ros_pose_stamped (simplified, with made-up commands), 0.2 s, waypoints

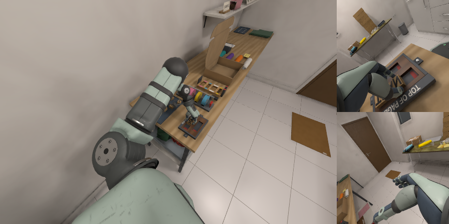R 460 -227 385, 68 65 -33, 61 -75 -24, 81, tips 13 -10 103, 18 89 104, 3 90 105, -11 90 102. L 460 266 31, -18 -4 -98, -20 98 -1, 15, tips 12 -20 104, 13 -58 105, 6 -38 53, -8 -37 47. Base. Head 49 51. Camera 103 57 621, 40 47 -78, 76 -65 0
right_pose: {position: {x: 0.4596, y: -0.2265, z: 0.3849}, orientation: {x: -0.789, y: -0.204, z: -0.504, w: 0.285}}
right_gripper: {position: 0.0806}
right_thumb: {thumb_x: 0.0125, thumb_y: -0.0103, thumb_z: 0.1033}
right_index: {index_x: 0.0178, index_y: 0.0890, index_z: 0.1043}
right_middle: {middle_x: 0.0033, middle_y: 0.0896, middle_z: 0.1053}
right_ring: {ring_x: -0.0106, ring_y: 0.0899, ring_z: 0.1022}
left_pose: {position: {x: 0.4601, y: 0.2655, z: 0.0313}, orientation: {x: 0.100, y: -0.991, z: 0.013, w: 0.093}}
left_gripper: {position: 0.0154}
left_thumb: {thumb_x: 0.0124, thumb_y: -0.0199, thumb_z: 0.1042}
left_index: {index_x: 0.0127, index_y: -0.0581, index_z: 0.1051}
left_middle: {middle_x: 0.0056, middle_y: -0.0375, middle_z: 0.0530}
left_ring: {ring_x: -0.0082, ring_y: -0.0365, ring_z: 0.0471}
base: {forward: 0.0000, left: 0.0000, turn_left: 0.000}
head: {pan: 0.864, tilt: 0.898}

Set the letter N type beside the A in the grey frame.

right_pose: {position: {x: 0.4598, y: -0.2263, z: 0.3849}, orientation: {x: -0.789, y: -0.204, z: -0.505, w: 0.285}}
left_pose: {position: {x: 0.4606, y: 0.2655, z: 0.0308}, orientation: {x: 0.100, y: -0.991, z: 0.013, w: 0.093}}
left_gripper: {position: 0.0179}
left_thumb: {thumb_x: 0.0125, thumb_y: -0.0180, thumb_z: 0.1044}
left_index: {index_x: 0.0124, index_y: -0.0599, index_z: 0.1053}
left_middle: {middle_x: 0.0056, middle_y: -0.0370, middle_z: 0.0537}
left_ring: {ring_x: -0.0082, ring_y: -0.0366, ring_z: 0.0471}
base: {forward: 0.0001, left: -0.0001, turn_left: 0.000}
